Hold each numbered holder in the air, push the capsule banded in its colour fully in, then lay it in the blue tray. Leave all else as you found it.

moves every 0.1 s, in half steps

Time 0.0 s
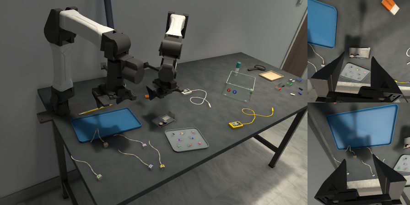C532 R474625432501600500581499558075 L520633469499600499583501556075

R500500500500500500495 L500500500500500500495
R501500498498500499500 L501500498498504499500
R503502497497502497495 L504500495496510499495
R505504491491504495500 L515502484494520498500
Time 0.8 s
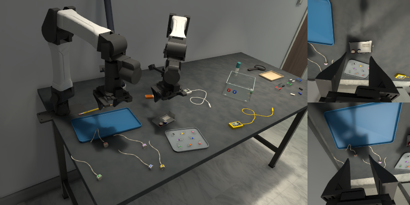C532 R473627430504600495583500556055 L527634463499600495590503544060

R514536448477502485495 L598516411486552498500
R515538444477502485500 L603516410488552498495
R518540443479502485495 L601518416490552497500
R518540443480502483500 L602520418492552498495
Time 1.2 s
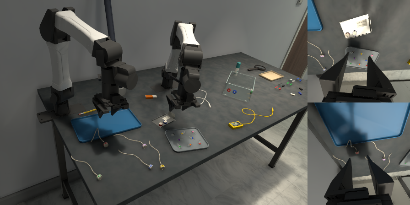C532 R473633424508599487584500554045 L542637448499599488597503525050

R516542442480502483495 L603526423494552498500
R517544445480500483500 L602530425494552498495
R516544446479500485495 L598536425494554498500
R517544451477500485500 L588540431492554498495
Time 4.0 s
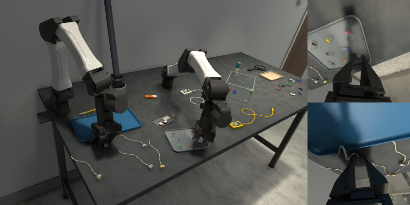C532 R475658413520593469586498550030 L568657428495598483597501475022

hold
L502504499501502498494
L502506499
L502508499
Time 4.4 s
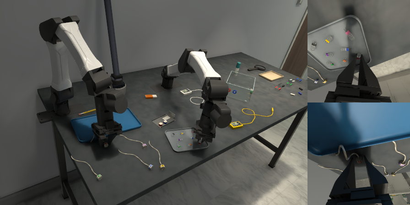C532 R475658413521593469586498550030 L568657428495598483597501475012

hold
L502508499
R501500496500502500495 L502506499501502498496
hold
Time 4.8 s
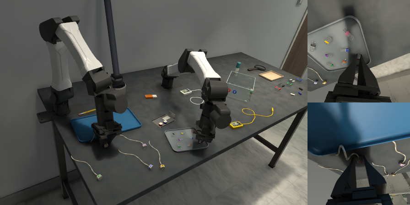C532 R475658413520593469587498550025 L568658428495599484597501475008

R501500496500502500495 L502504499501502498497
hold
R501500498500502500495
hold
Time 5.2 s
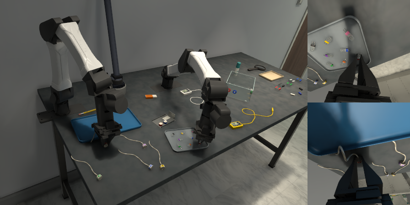C532 R475658413520593469587498550016 L568658428495599484597501475008

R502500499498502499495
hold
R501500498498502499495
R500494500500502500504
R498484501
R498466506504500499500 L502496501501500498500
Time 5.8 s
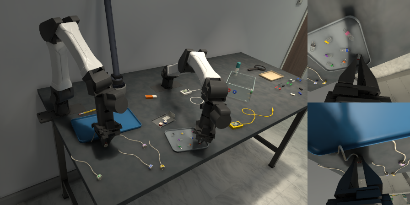C532 R476657413521593469587497550016 L568658428495599484597501474008

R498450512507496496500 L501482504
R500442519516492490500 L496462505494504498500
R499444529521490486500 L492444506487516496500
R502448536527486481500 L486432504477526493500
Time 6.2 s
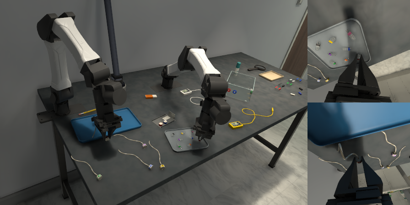C532 R477649413527592472586491551017 L567653430495598482596500473008

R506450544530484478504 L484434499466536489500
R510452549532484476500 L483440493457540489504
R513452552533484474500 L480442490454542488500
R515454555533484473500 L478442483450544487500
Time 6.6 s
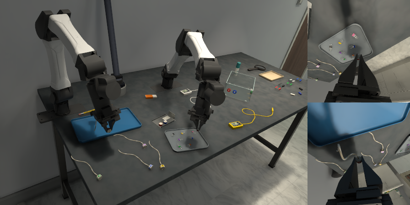C532 R478642417538591484581475553016 L564644434496595470590491458008

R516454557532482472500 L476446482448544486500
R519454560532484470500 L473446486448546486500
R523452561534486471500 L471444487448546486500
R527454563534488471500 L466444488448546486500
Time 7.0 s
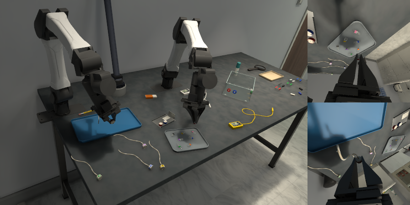C532 R480636424551586499573458553016 L560638436493588453580476445008

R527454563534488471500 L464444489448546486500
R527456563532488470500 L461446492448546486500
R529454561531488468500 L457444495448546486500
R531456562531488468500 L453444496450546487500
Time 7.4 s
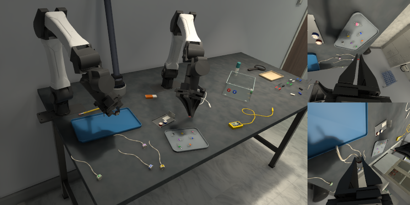C532 R484630431561578513564442551016 L554632439487577438567460437008

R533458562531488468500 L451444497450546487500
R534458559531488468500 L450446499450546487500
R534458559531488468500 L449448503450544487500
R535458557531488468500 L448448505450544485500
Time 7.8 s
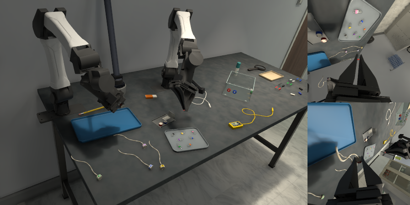C532 R487626439569567526553428545016 L547627443478565427552445435008

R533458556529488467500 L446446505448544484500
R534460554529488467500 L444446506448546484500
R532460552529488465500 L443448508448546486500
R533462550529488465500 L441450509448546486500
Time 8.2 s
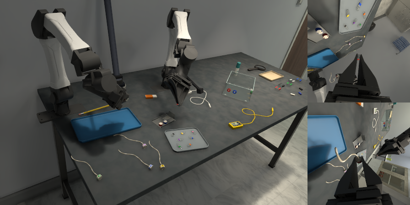C532 R491623447575554538541417538016 L540623446468552421536429439008

R533464548529488465500 L439450509450546487500
R534464546528488464500 L439452509448546486500
R535464544528488464500 L440452511448546484500
R536464540528488464500 L440456511448546484500
